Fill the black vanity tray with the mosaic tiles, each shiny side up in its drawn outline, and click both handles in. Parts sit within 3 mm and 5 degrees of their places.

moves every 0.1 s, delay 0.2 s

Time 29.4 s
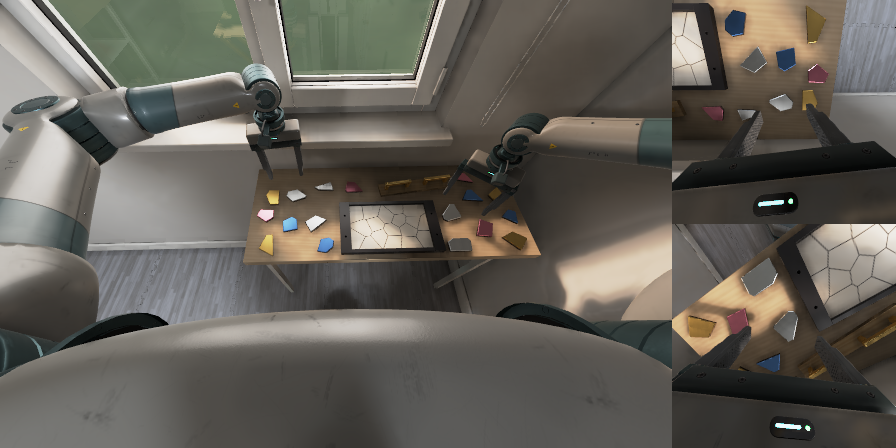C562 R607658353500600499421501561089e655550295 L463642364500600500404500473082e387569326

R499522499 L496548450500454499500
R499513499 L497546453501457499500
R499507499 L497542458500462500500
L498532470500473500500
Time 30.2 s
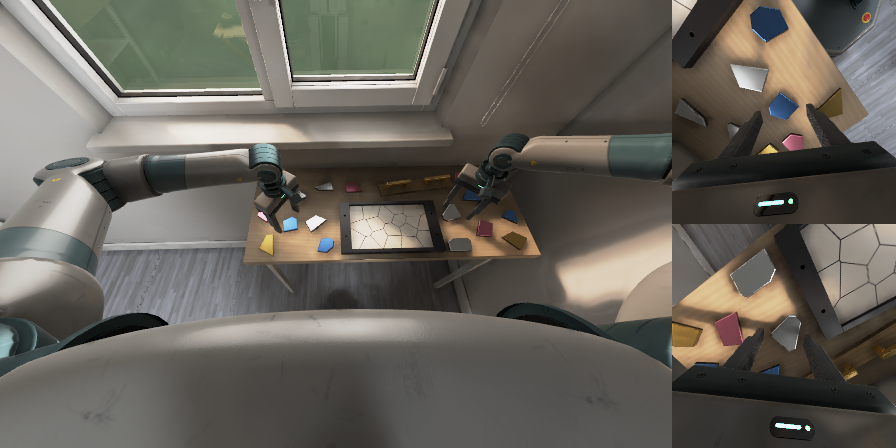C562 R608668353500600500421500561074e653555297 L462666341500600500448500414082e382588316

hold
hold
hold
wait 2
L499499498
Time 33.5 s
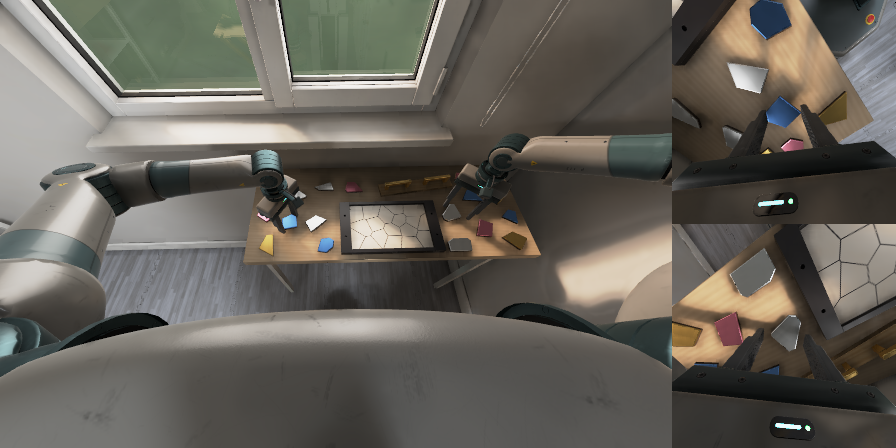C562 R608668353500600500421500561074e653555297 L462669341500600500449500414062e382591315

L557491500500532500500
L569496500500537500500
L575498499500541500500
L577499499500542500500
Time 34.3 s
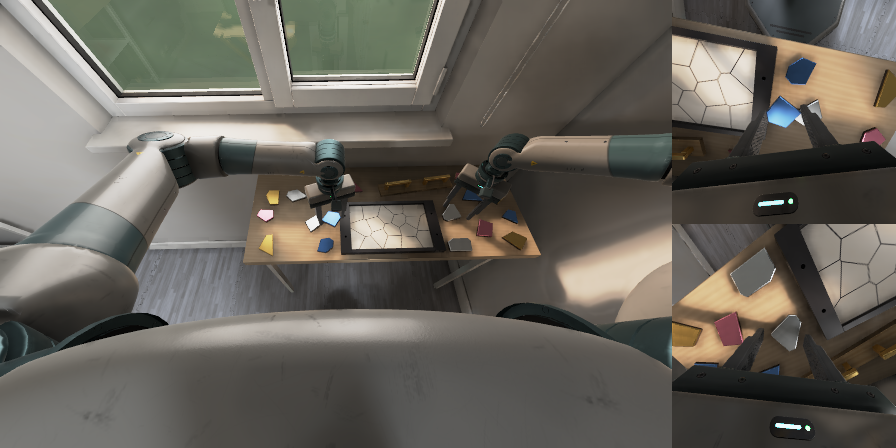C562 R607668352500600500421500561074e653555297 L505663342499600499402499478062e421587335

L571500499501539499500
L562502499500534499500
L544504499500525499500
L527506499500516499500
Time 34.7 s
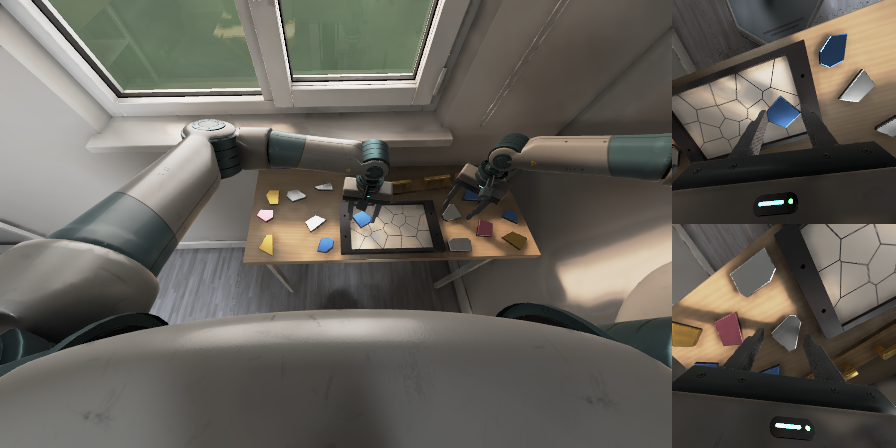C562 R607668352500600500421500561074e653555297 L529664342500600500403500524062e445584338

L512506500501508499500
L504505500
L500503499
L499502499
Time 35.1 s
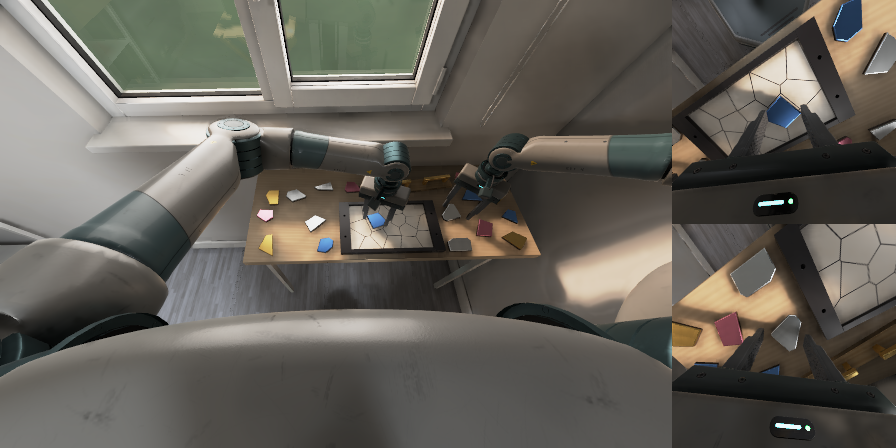C562 R607668352500600500421500561074e653555297 L536666342500600500407500537062e452584337

hold
hold
hold
hold
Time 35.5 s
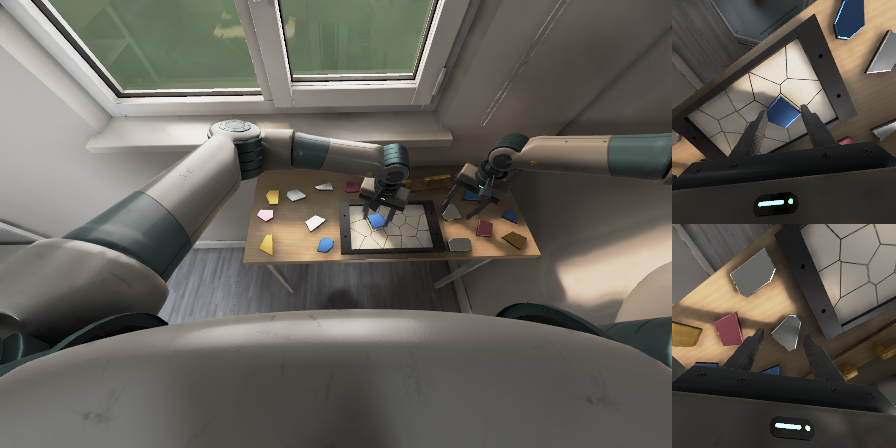C562 R607668352500600500421500561074e653555297 L536667342500600500407500537062e452585337

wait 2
R499504500 L500503500
R498510501 L500507501
R498515501e493506510 L500511501
R498515501e493506510 L499512500
R499512499 L499509499
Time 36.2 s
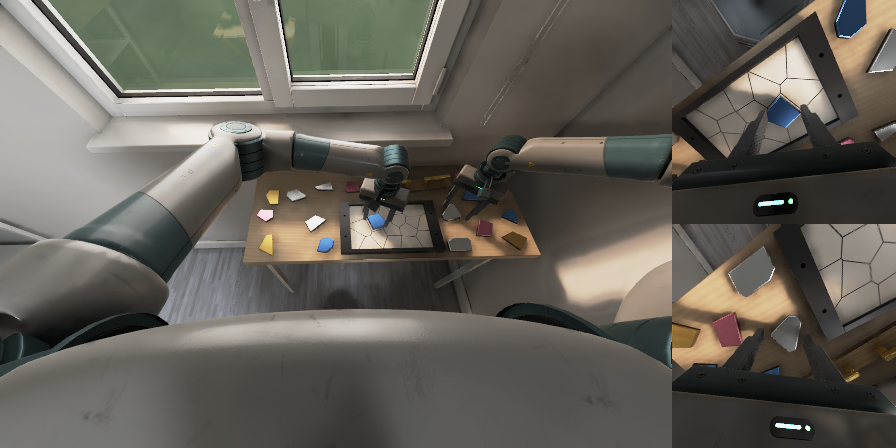C562 R607671353500600500421500561074e652556298 L536669343500600500407500537062e452586337

R499508499 L499506499
hold
R499501499500500500460 L499502499500500500510
R499499499500500500460
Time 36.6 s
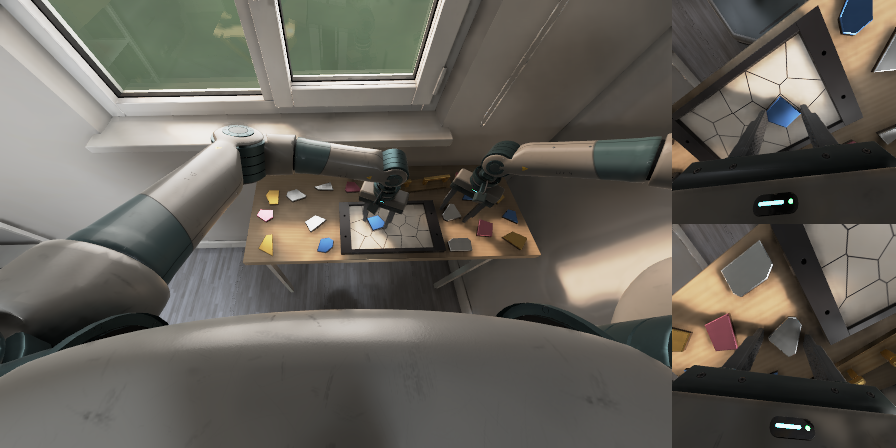C562 R607674353500600500421500561074e651557300 L536671343500600500407500537062e452587336

R499499499500500500460
hold
hold
R500499500501500500460
R500497500501500500490 L499499499
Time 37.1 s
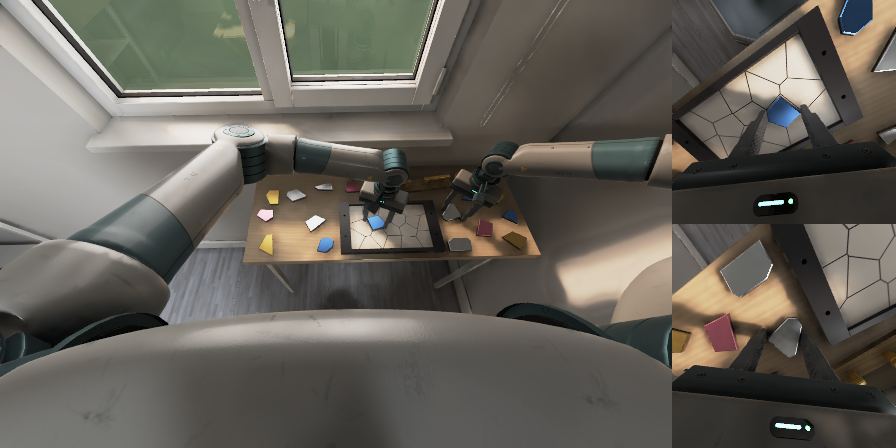C562 R607675353500600500421500561055e651557300 L536671343500600500407500537062e453587337

R499490499500500500490 L499494499
R498481499500499500490 L499489499
R495471498500497500500 L496484500500498500500
R489467497500494499500 L490481503500495500500
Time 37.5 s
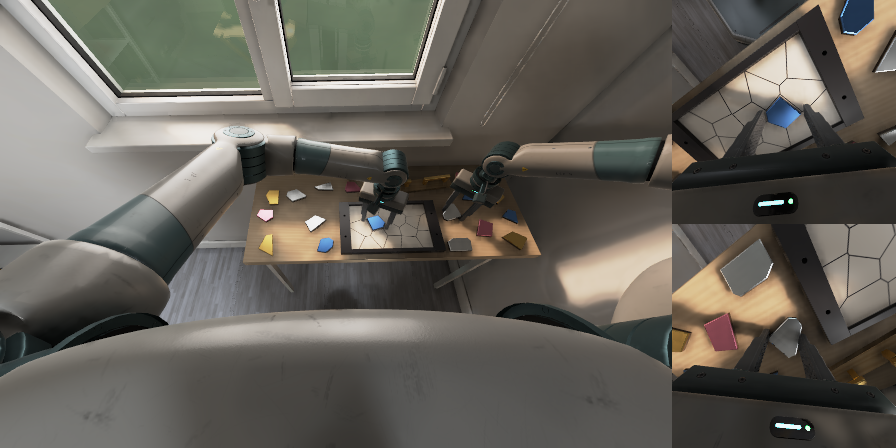C562 R607673353500600500421500561055e651556299 L536671342500600500407500537072e452587336

R472471494500485499500 L475484509500487500500
R453481492500474500500e486493521 L460489515500479500500
R434490490500463500500e475496535 L443495521500471500500
R423495488499457500500e467497544 L433497526500465500500
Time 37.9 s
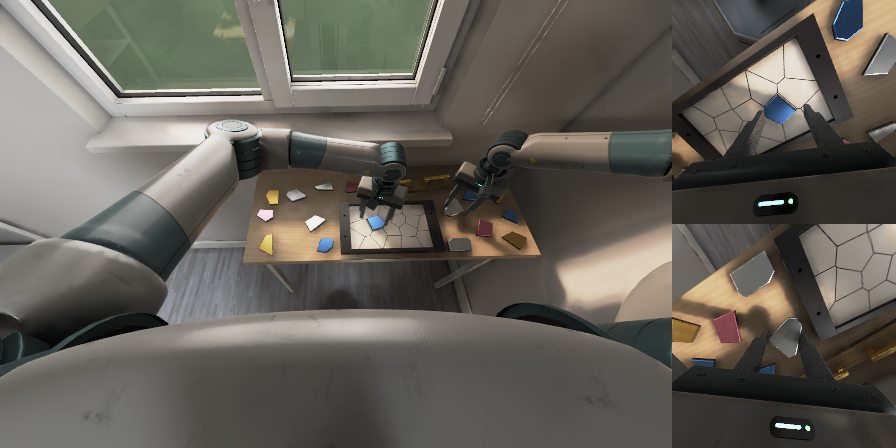C562 R601664352500600501415500553055e651552300 L531666344500600500404500529072e445584338

R416498486500453500500e458500550 L427499528500462500500
R414499485500451500500 L425499528500461500500
R414499484500451500500 L425499528500461500500
R413499484500451501500 L425499528500461500500
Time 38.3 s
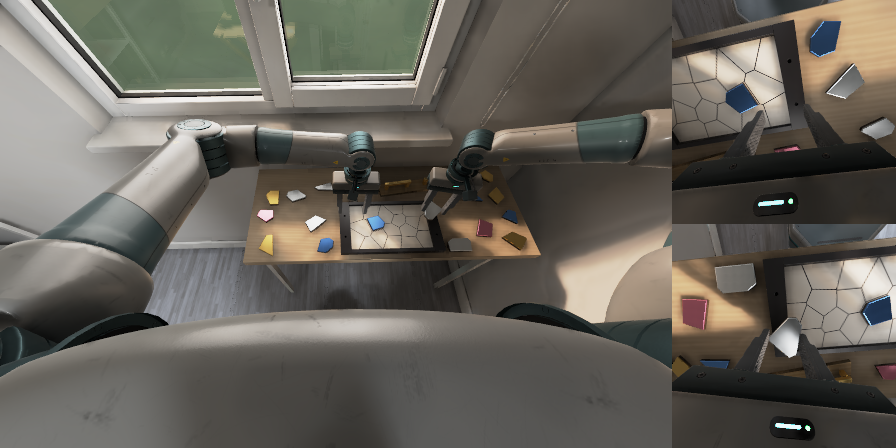C562 R577663349501600501400501507055e639552315 L510665353500600500400500490072e425584336

R413499484500451501500e434501550 L425499529500461500500
R414499485500451501500 L426499528500461501500
R421500486500455500500 L431500526500464501500
R430503487499461500500 L440502522500469500500
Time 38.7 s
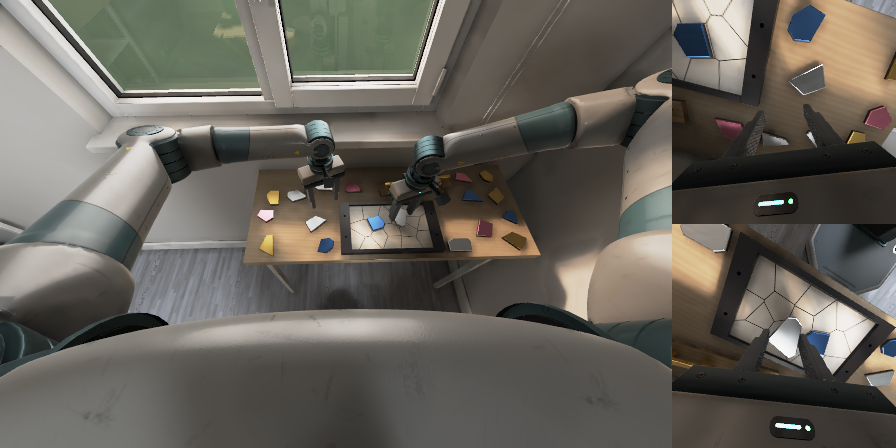C562 R553663344500600501409500458055e624553328 L489665361501600500412501453072e410584332

R450506490500472500500 L457503516500478500500
R469508493500482501500 L473505510501486500500
R486507497 L488504504501493501500
R495506498 L496504501
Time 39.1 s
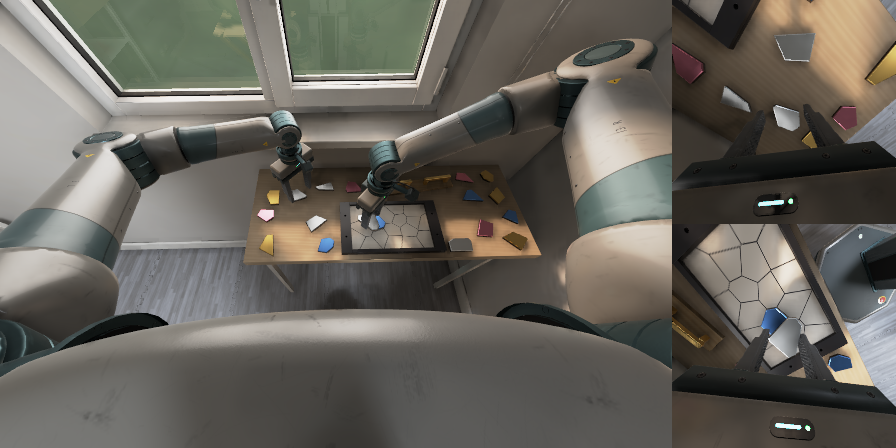C562 R528664340501600500440500420055e601554340 L468666370501600500437500422072e396583326

R499504499
L500501499500500500500
R500501499
hold
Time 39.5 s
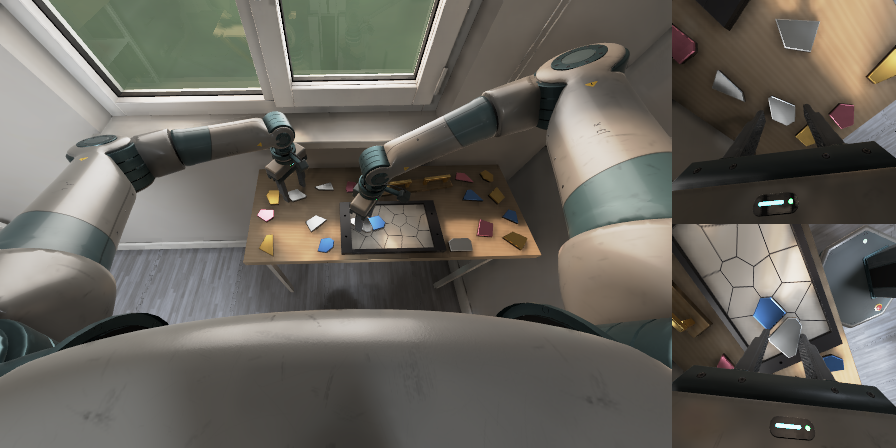C562 R525666340499600500444500417055e599555341 L465667371500600500440500420072e395584326

hold
hold
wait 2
R501499499 L501499499
R502499499
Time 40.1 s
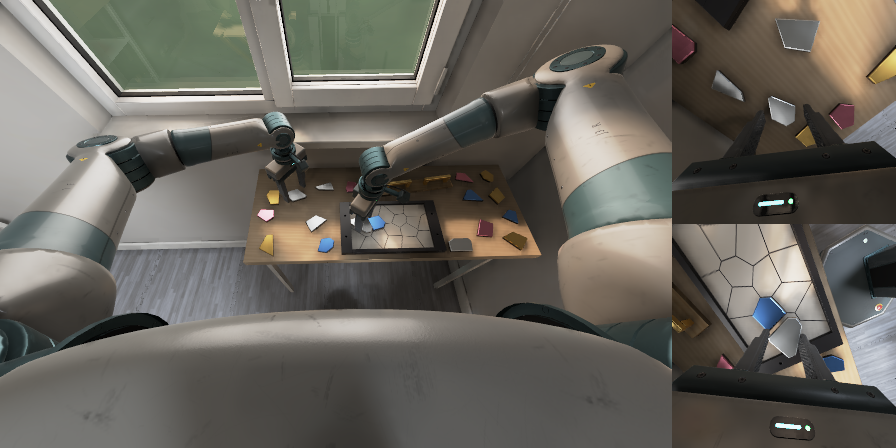C562 R525666340499600500444500417055e599556341 L465667371500600500440500420072e395584325

hold
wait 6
R500502499 L501504500
R500505499500499500500 L501510501500501500500
R500507499 L501515501
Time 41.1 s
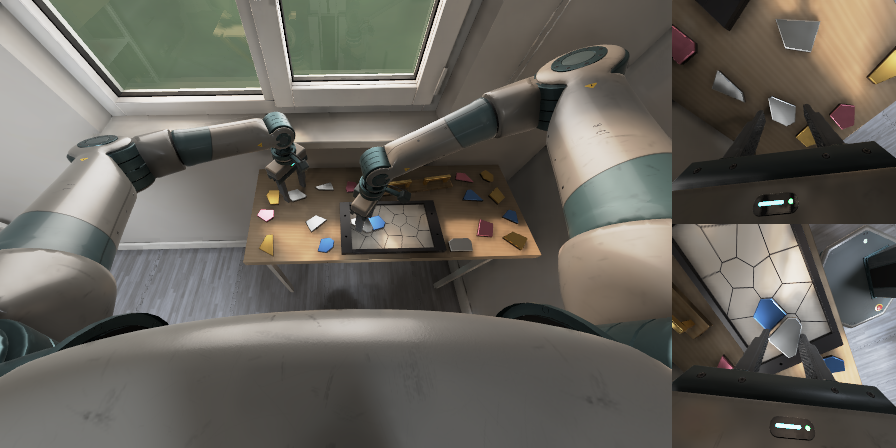C562 R526666340499600500444500417055e599556341 L466667371500600500440500420072e395584326

R500508499 L500515500
R500506499 L500512500
L500508499
R500501499
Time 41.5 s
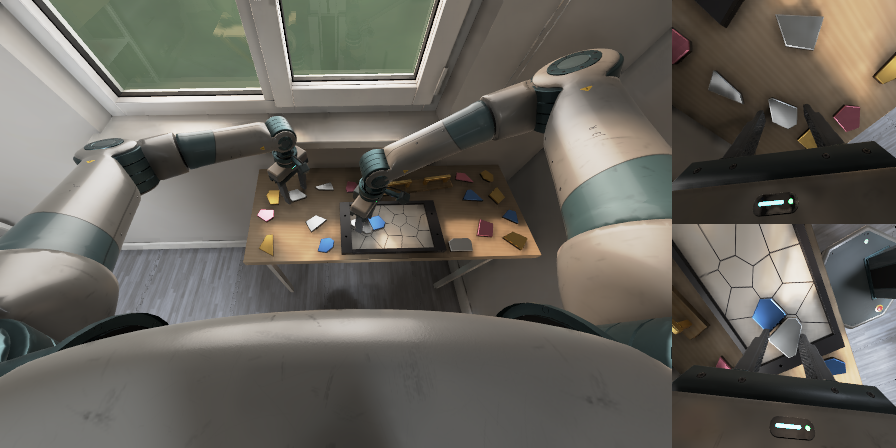C562 R526669340499600500445500417055e599558341 L466672371500600500439500420072e396587325

R501500499500500500510 L500501499500500500460
L500500499500500500460
L500499499500500500460
L501499499500500500490
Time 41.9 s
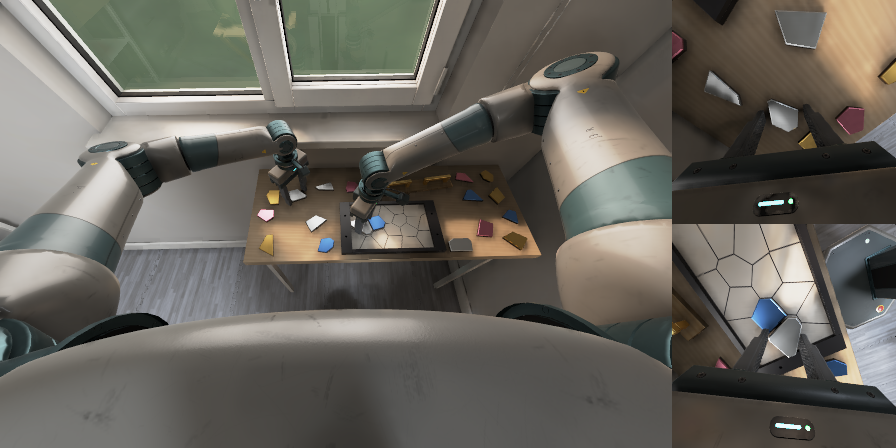C562 R526670340499600500445500417065e599558341 L466674371500600500439500420058e396587325

R500499499 L500498499500500500490
R500496499 L500490499500500500490
R500492499 L501480499
R504488499500503500500 L504468498500497500500
R510486499500507500500 L511462496500493500500
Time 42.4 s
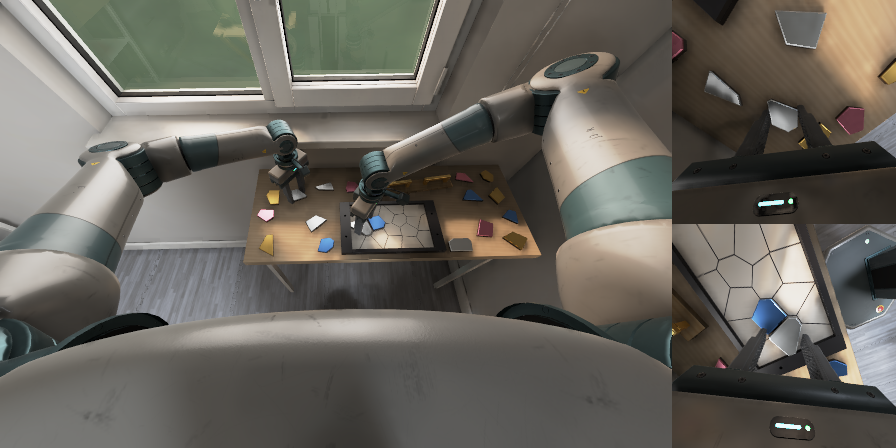C562 R526669340499600500445500417065e599558340 L466673371500600500439500420051e396586325

R527489501500518500500 L527464492500482500500
R544492503500529500500e541494482 L546473488500470500500
R563496504500541500500 L565485484500457501500
R574498505500549500500 L578492482500449501500
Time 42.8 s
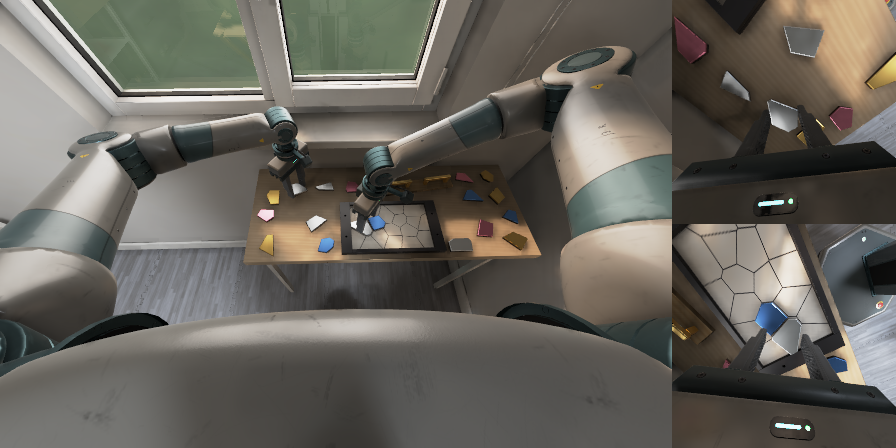C562 R531665340500600500435500424065e607555338 L471661370501600500449500414051e400583328

R581500505500553500500 L584497479500444500500
R583500504500555500500 L586499478501442500500
R583499504500555499500e561500448 L585499478501442500500
R583498505500556499500e555497447 L585499478501442500500
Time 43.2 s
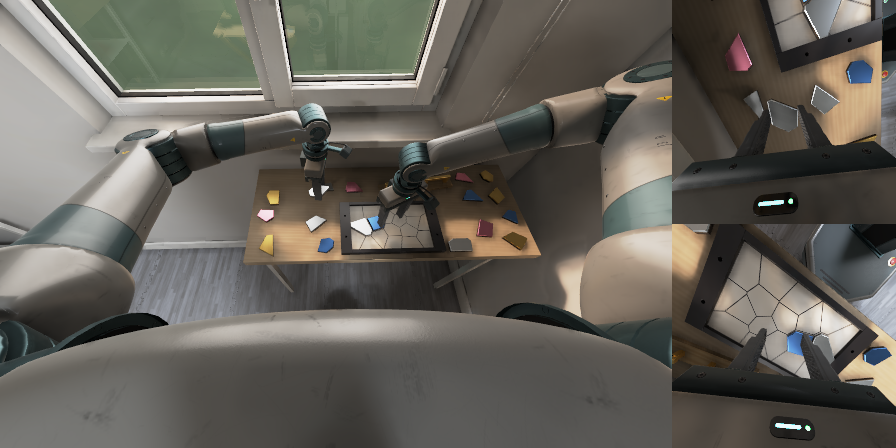C562 R554665342499600500405499469065e629556323 L495659364500600500504500400051e420589333

R582498505500555499500e550496446 L585498479501442499500
R582499505500555499500e543497448 L584500479501442499500
R582499505500555499500e538500448 L578502480501446499500
R582499505500556499500e533499450 L568506482501453500500
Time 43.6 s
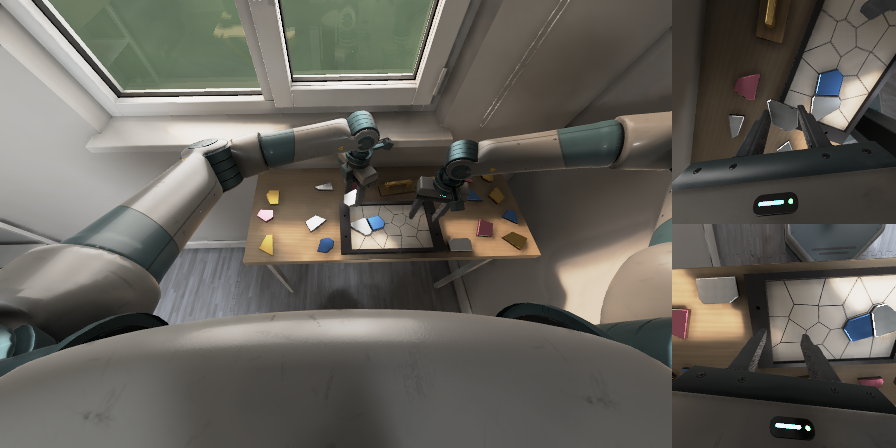C562 R578665344500600500403500524065e643555310 L520659359499600499559500419051e439594334

R582499505500556499500e527499455 L548510487501466500500
R582499505500555499500e522497460 L529514491501479500500
R582498505500555499500 L512514496501489499500
R582498505500555499500 L504512498
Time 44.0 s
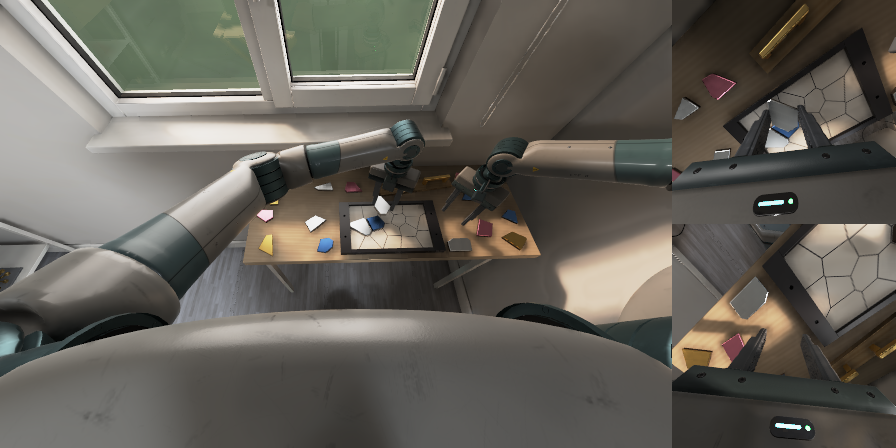C562 R609665347500600500443500582065e657554289 L545662353499600500594501465051e464599329

R582498505501555499500 L500508499
R581499505501554499500 L499505499
R575500505501550499500
R566502504500544499500e501501497 L499500499
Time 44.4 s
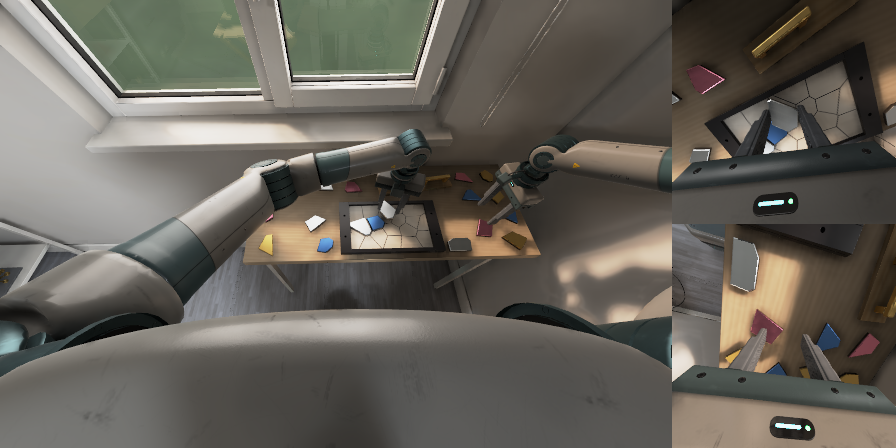C562 R633665348500600499496501600065e661554281 L547665352500600500596500472051e466601327

R547503503500532499500
R529503502501520499500
R513503500501510499500
R505503499
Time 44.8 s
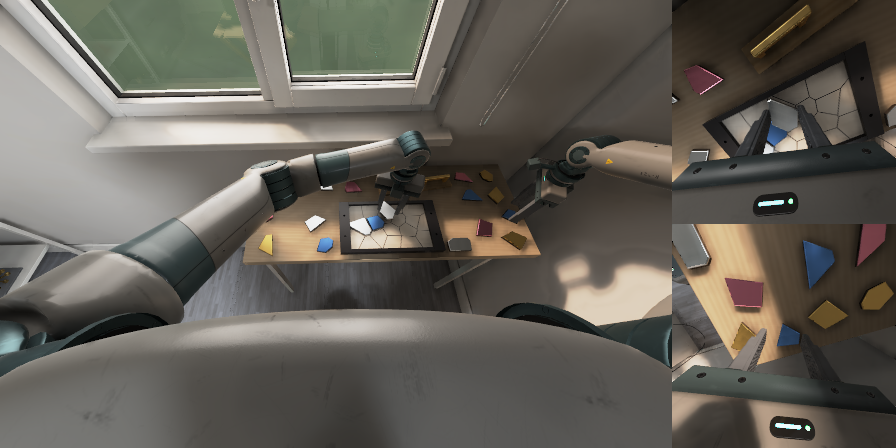C562 R655666350500600499547501588065e662554278 L547666352500600500596500472051e465601327

hold
hold
R499499499
hold
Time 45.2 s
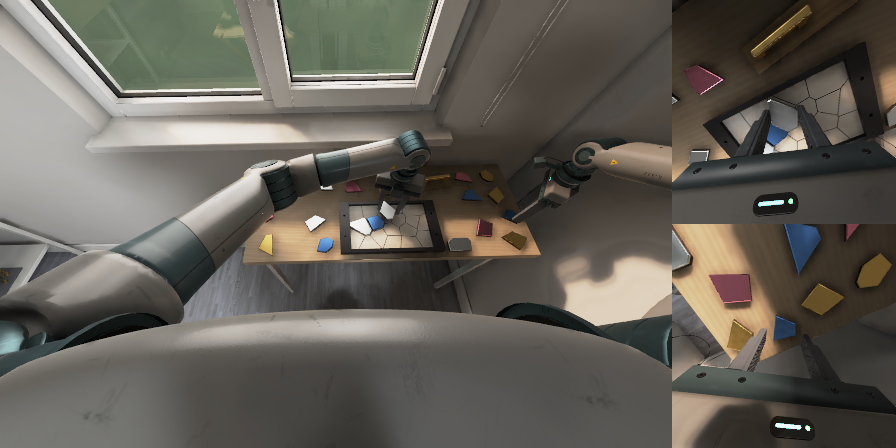C562 R659667351500600500554500584065e662555278 L547666352500600500596500472051e465601327

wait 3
R498498499 L498499499
hold
hold
R498498499
hold
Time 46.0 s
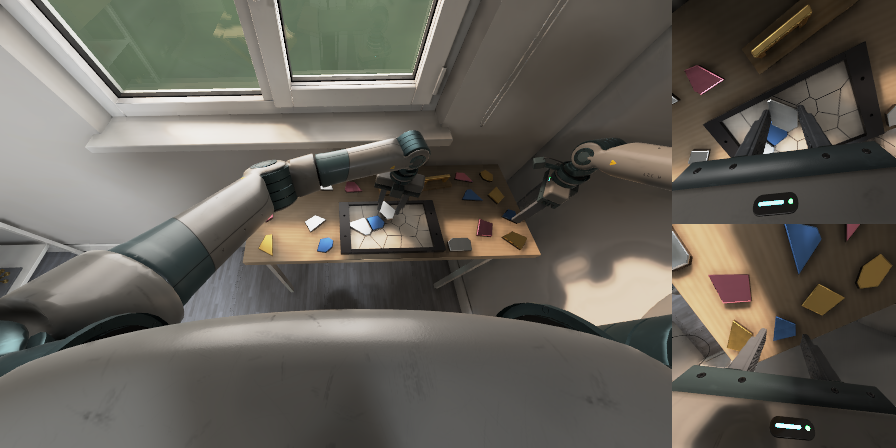C562 R659668350500600500554500584065e662555278 L547666352500600500596500471051e465601327

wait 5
R499504500500499500500 L498502499
R500509501500498500500 L497506499500501500500
R500514501 L497510499
R499515500 L498512499
R499512500500499500500 L499509499
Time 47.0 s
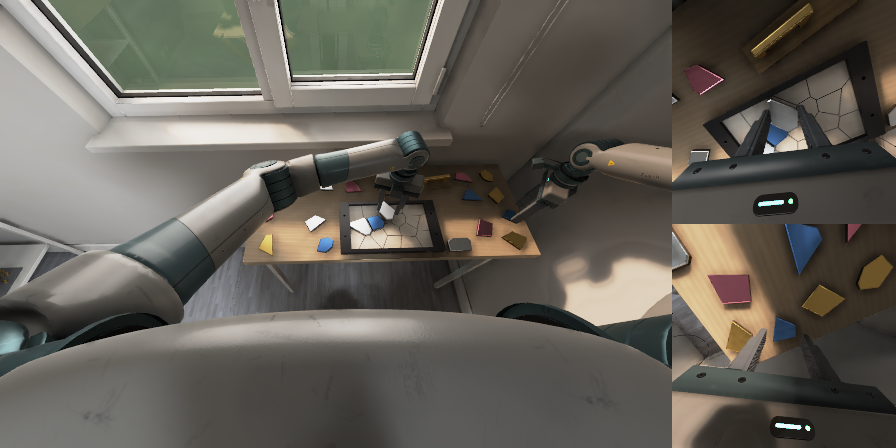C562 R659669351500600500553500585065e661556279 L547667352500600500596500471051e465602327

R499508499 L499506498
L499502499
R499500499500500500460 L499500499500500500510
R499498499500500500460 L499499499
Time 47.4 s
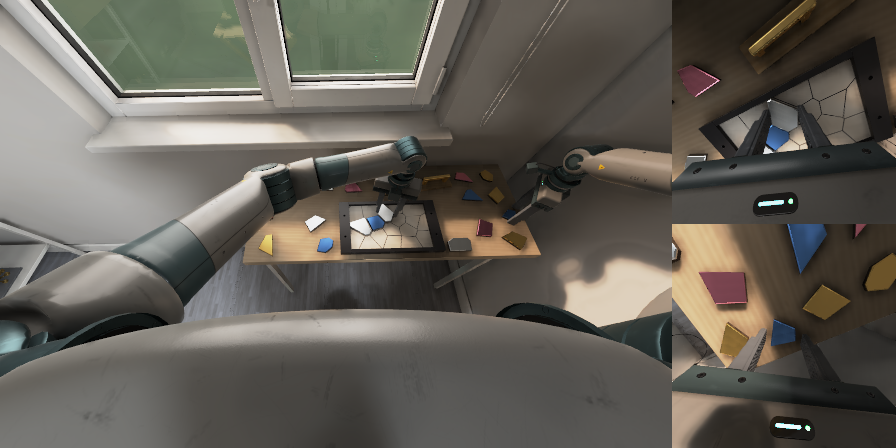C562 R659674351500600499552500585065e660557281 L546671352500600500596500471051e465603326

R499498499500500500460
R499498499500500499490
R499497499500500499490
R499491499500500500490 L499495499
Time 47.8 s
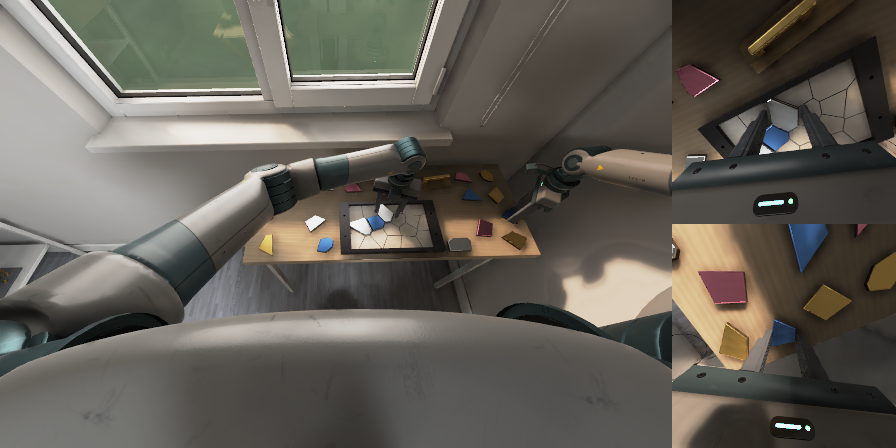C562 R659674351500600499552501585044e660558281 L546671352500600500596500471061e465603326

R498482499 L499491499
R495472499500498500500 L496485497500502500500
R489467498500494500500 L491483494500505500508e492498503
R473472498500486500500 L477485487500512500500
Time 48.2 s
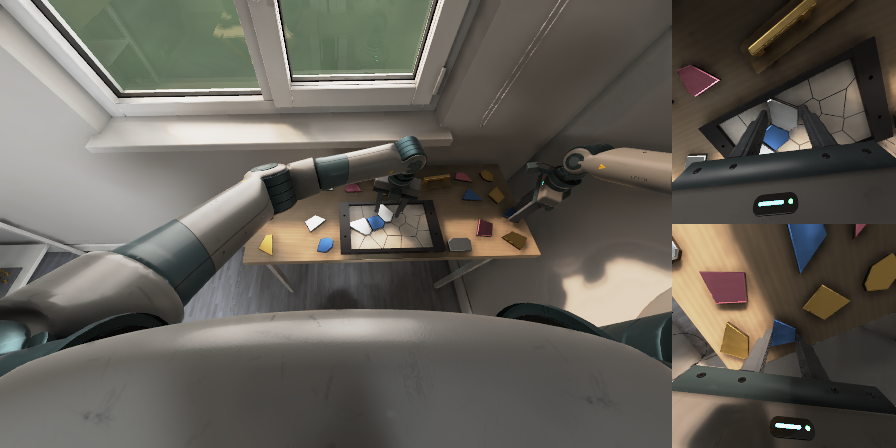C562 R659671351500600499552500585044e661556279 L546669352500600500596500471061e465602327

R456481497500476500500 L463490479500520500500
R439490497500467500500e497495509 L448495471500529500500
R427495496500460500500e493495519 L439497465500535500500
R421497495500456500500e490497525 L433499461499538500500
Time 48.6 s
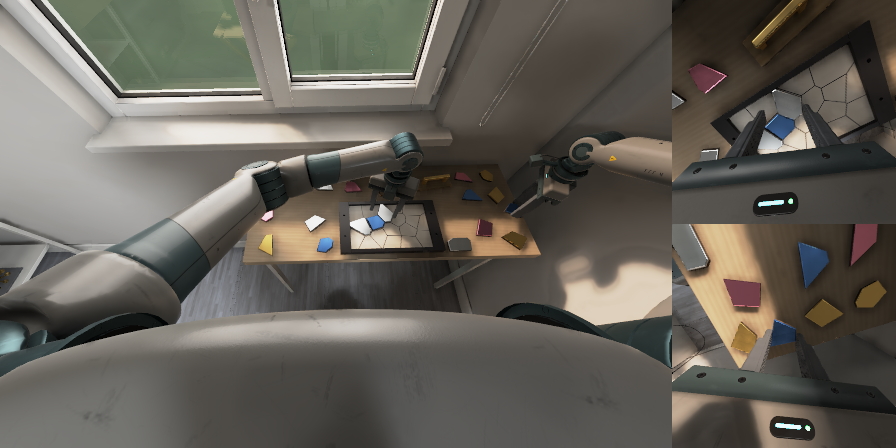C562 R650663351500600500536500593044e662554278 L539665348500600500590500456069e453603329

R419498494499455500500 L431499459499540500500
R419499494499455501500 L431500459499540501500
R419499494499455501500 L432500460499540501500
R419499495500455501500 L437501463499537501500
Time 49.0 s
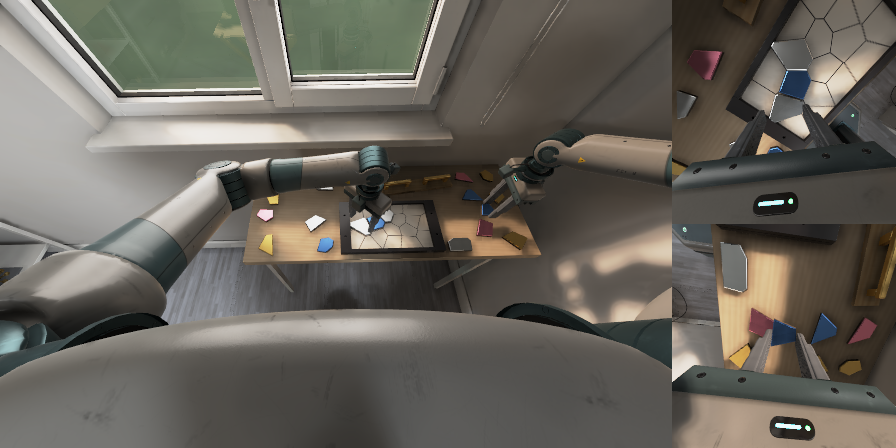C562 R628662350501600500494500600044e660552283 L521665337500600501568500427069e436604329

R418499495500455501500e473501546 L444502467499532501500
R418499495500455500500 L459503475499523501500
R419499495500455500500 L474505484499515501500
R426501495500459500500 L487505492
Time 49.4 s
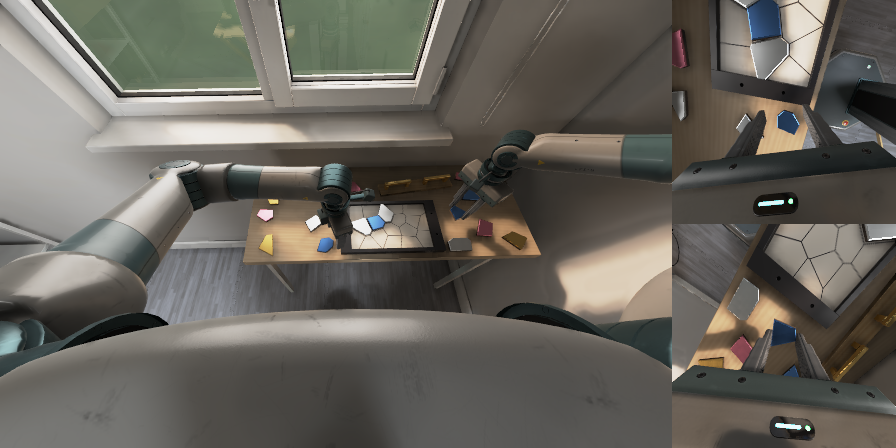C562 R598662348501600500439500580044e651554300 L498665324500600501528501404069e412600326

R435503495500464501500e463504543 L495504496
R453505496500474501500 L498503498
R470506497500484501500
R485506498500492501500
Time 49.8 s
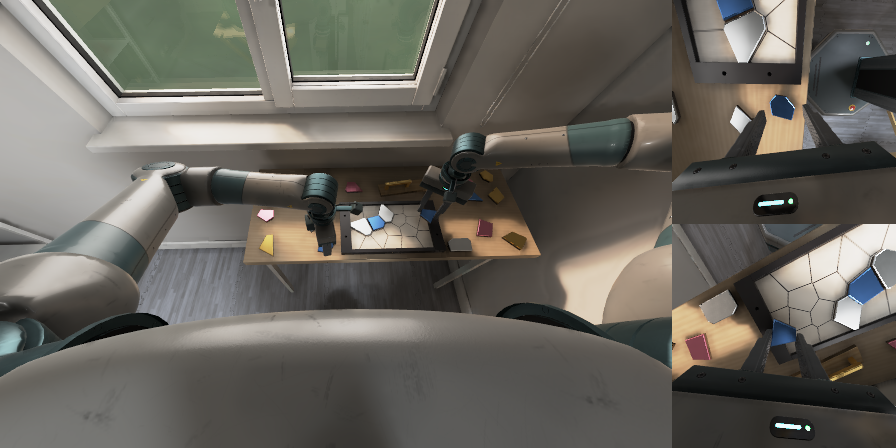C562 R575663347501600500410501544044e639555314 L494667321500600501519501402069e409600325

R494505499
R498503499
hold
R499500499
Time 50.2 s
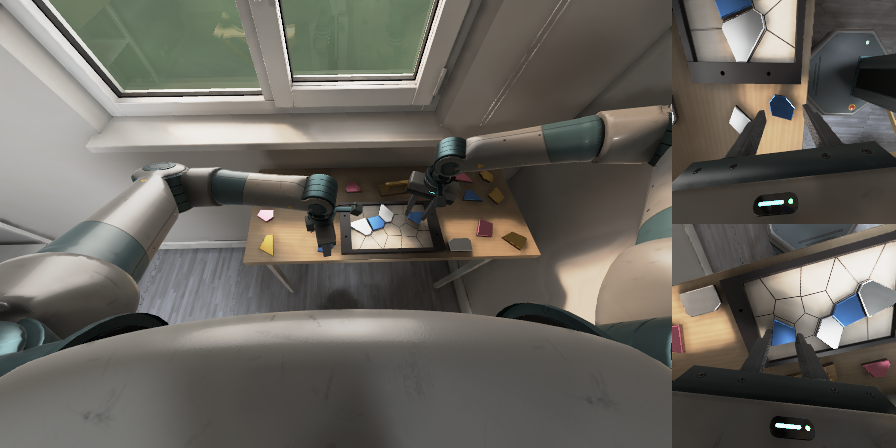C562 R569666347500600500406500534044e637556317 L494667321500600500519501402069e409600325

hold
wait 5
R500503499 L500505501
R500507499 L500510502
R500511499 L500515502
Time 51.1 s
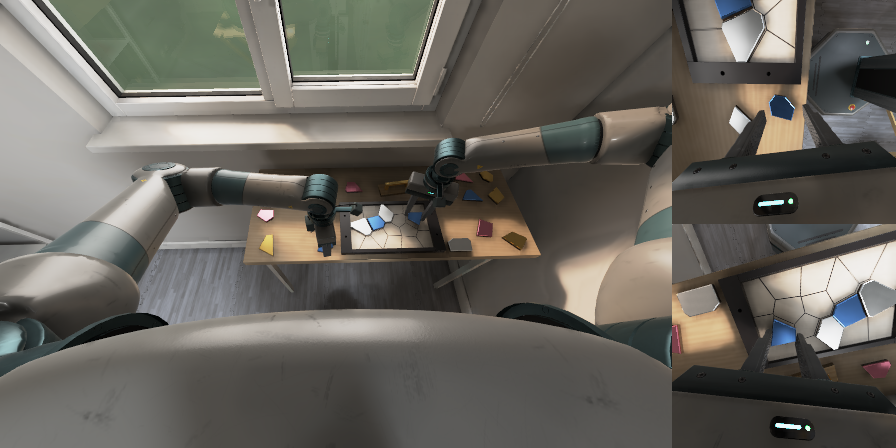C562 R569666347500600500406500535044e637557317 L494668321500600500519501402069e409601325

R500512499 L500516501
R500510499 L500513500
R499506499 L499508500
L499504499
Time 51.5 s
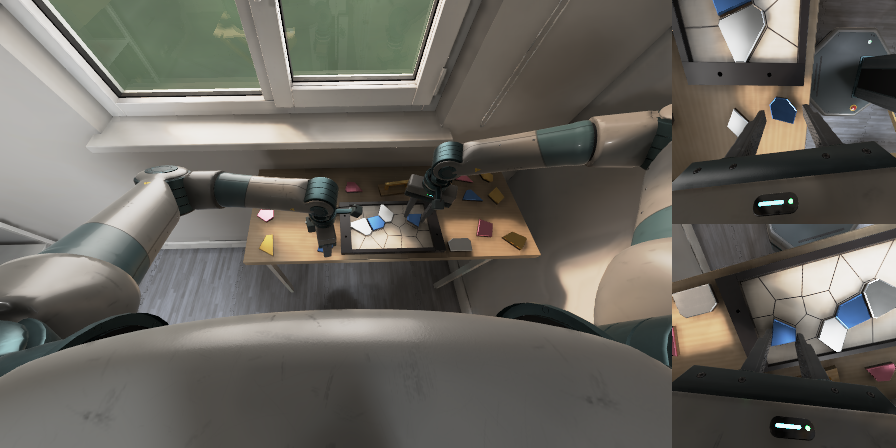C562 R570670346500600500406500535044e636559317 L494672322499600500519500402069e410603323

R499500499500500499510 L499501499500499500460
L499500499500500500460
L499499499500500500460
L499499499500500499490
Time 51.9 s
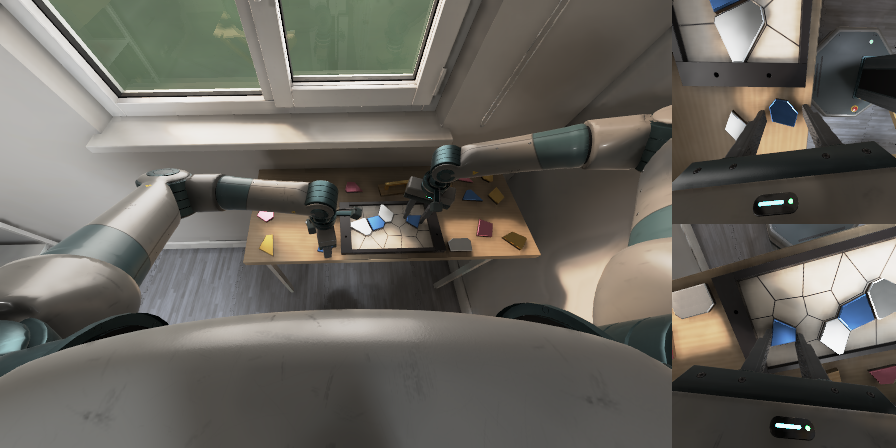C562 R570671347500600500406500535052e636560317 L494674322500600500519500402054e410603323

L499498499500500499490
R499495499 L499492499500500500490
R500490499 L500483499
R503485501 L503473500500497500500
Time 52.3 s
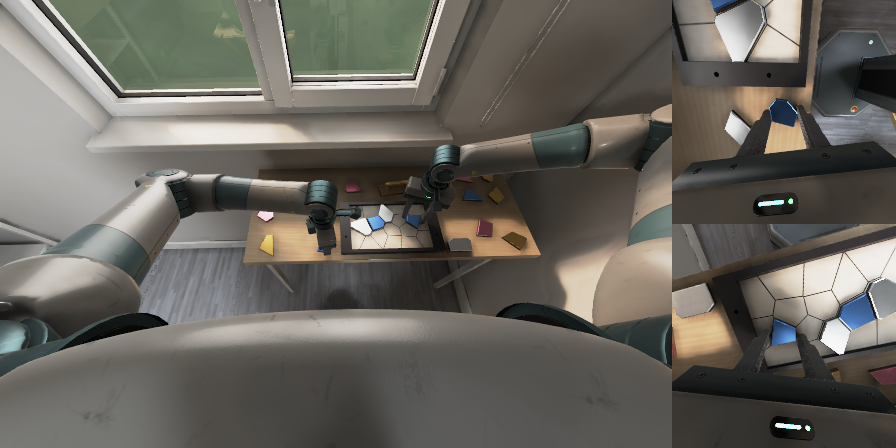C562 R570671347501600500406500535054e636559318 L494674322500600500519500402049e409603323

R509483503500501500530 L507468501500493500500
R524485509500503500500 L518473503500482500500
R541490515500505500500 L530482507500471500500
R558495521500506500500e524490475 L544491509500459500500
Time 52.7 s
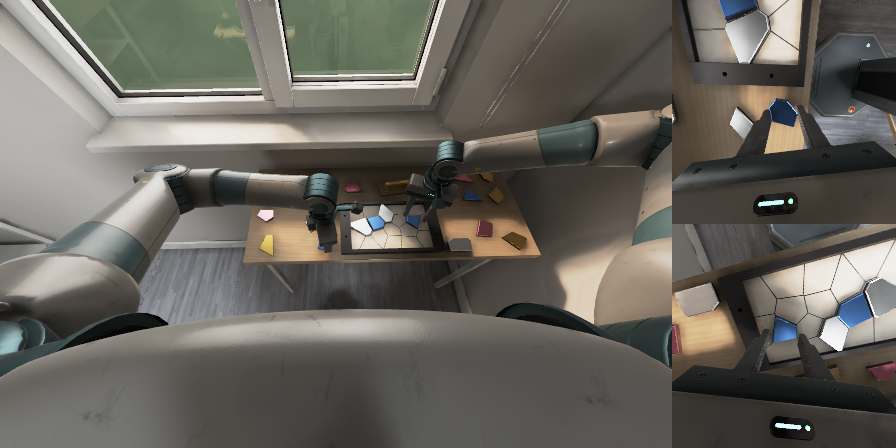C562 R571667347501600500406500535068e639557315 L495666323500600500524500403049e412600326

R569497526500507500500e524492473 L553496512500452500500e554512506
R575498529501507500500e522494474 L558498513501447500500e558506507
R578498529500507500500e518497476 L558498514501445500500e559502505
R578499529501508500500e514499481 L559499513501445500500e558497505
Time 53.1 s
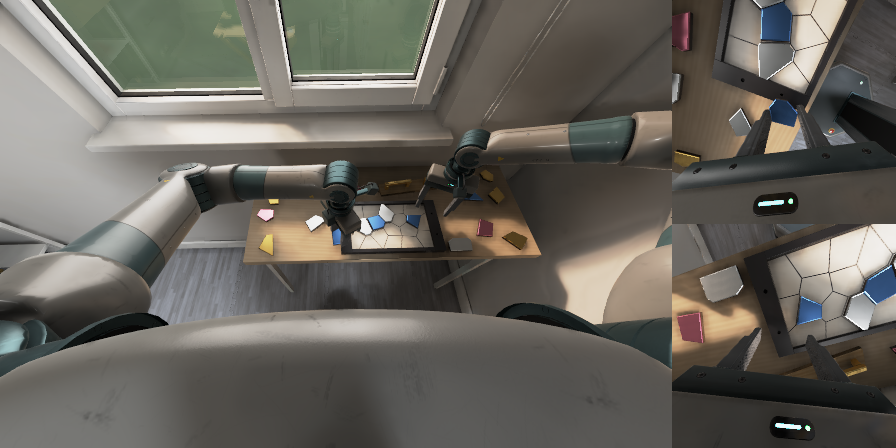C562 R590665355500600500409500541084e647553306 L510662326499600499564500423049e428603328

R576498529501508499500 L558499513501445499500e558500501
R570499527501507499500 L559499513501445499500
R562501523500506499500 L558499513501445499500
R545503516500504499500 L553501512501449500500e556502491
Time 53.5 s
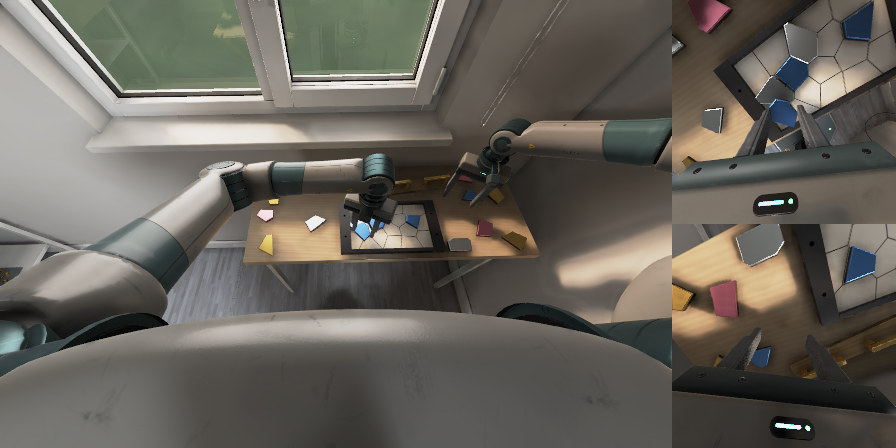C562 R615665365500600500413500549084e651553300 L529663331499600499597501476049e447604328

R528504509 L546503510501456500500e548495494
R512504504501501499500 L533504508501468500500e534494496
R504503501 L520506505501480499500
L509506502501490499500
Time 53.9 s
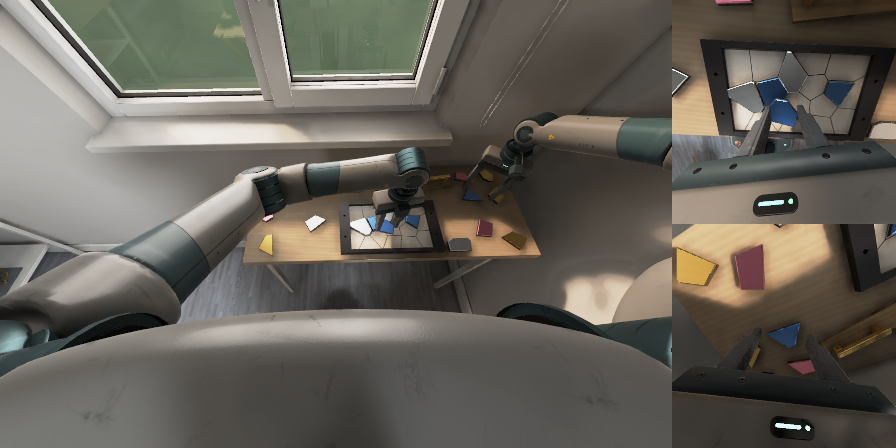C562 R629666370500600500415500553084e650555300 L545663335499600499596501527049e461605326

R499500499 L502505500
L500503499
hold
R499499499
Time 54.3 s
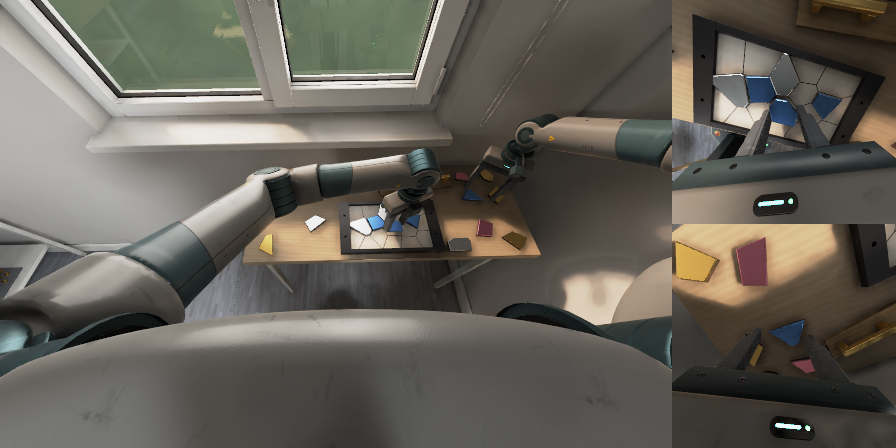C562 R631667371500600500415500553084e651555300 L550665336500600499590500544049e466605325

L499500499
hold
hold
L499499499
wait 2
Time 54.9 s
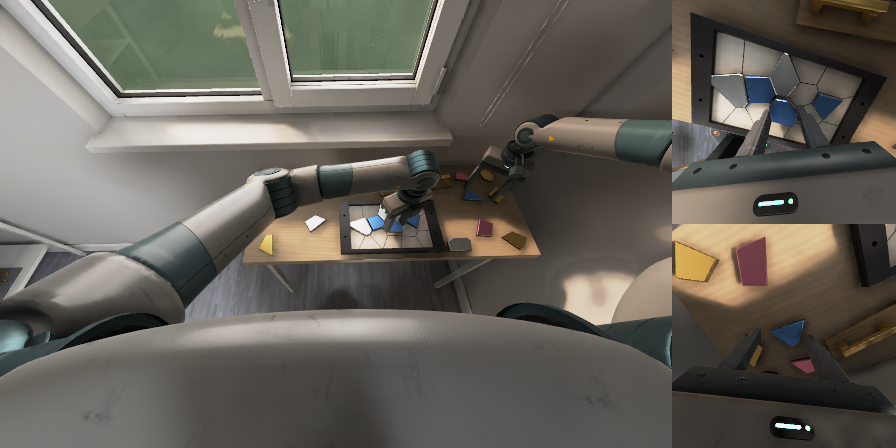C562 R631668371500600501415500553084e650555300 L550666336500600500590500544049e466605325

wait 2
R498504499500501500500 L499503499
R497509500 L499507499
R497514500 L499511499
R498515500 L499511499
R500511499 L499509499
R500507499 L499506499
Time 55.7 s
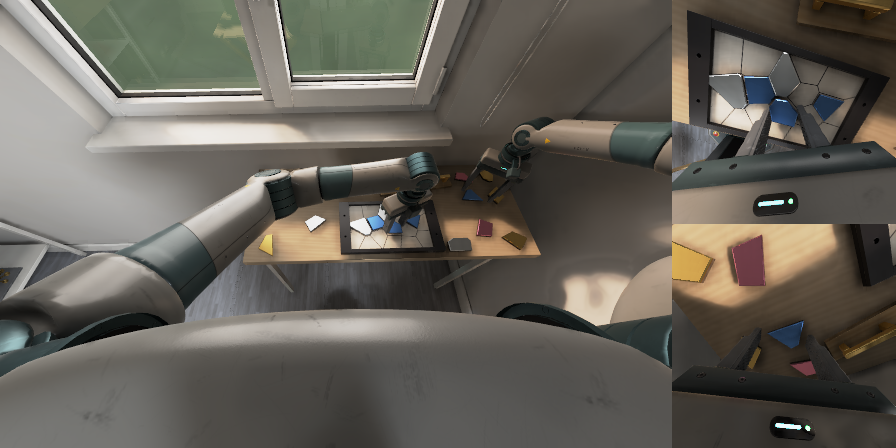C562 R630670371500600500416500554084e650557301 L550668336500600499590500544049e466606324

hold
R499500499500500500460 L499500499500500500510
R499499499500500500460
R499499499500500500460
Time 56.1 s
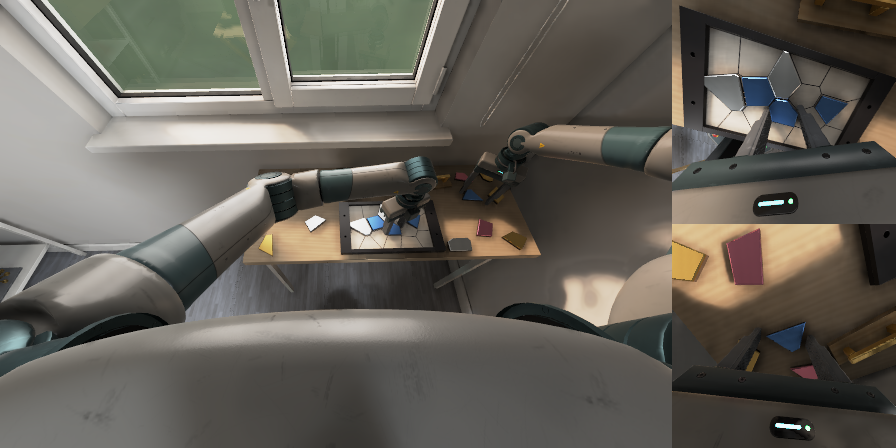C562 R630674371500600500416500554084e649559302 L550671336500600499590500544049e466607324

R499499499500500500490
R499497499500500500490
R499491499500500500490 L499495499
R498482499 L499490500
R496472497 L495485500501498500500
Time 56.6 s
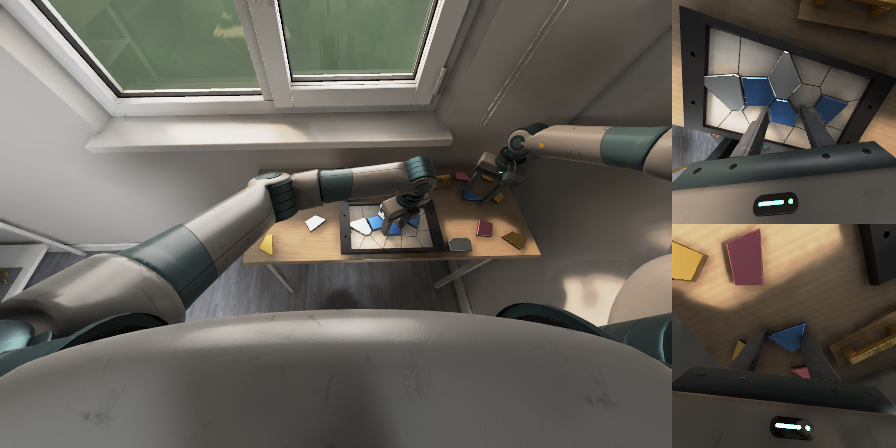C562 R630674371500600500416500554064e649559302 L550671336500600499590501544059e466607324

R490467494 L488483500501496500526
R475472486e505485494 L471486501500492500500
R458481479500499500500e501488500 L454490503500487500500
R442490471 L435495505500482500500e440506505
